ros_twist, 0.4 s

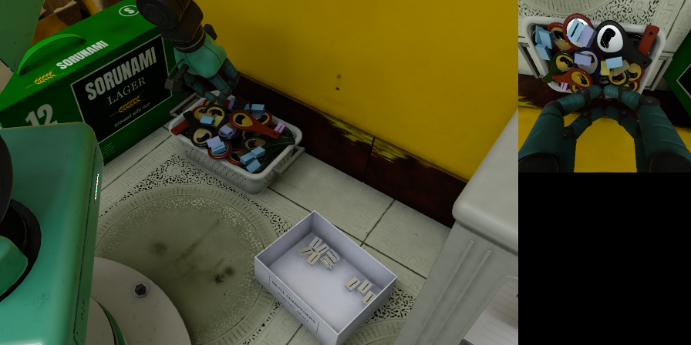R 324 502 172, 30 20 -93, -77 63 -11, 3, tips 18 -13 145, 18 6 144, -18 8 144, -18 -8 144. Camera 297 -282 801, 9 66 -75, 99 -13 0

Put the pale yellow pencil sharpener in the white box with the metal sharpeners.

twist: {linear: {x: 0.001, y: -0.001, z: -0.048}, angular: {x: -0.04, y: -0.07, z: -0.05}}
gripper: {position: 0.014}
thumb: {thumb_x: 0.000, thumb_y: 0.000, thumb_z: 0.000}
index: {index_x: 0.000, index_y: 0.000, index_z: 0.000}
middle: {middle_x: 0.000, middle_y: 0.000, middle_z: 0.000}
ring: {ring_x: 0.000, ring_y: 0.000, ring_z: 0.000}
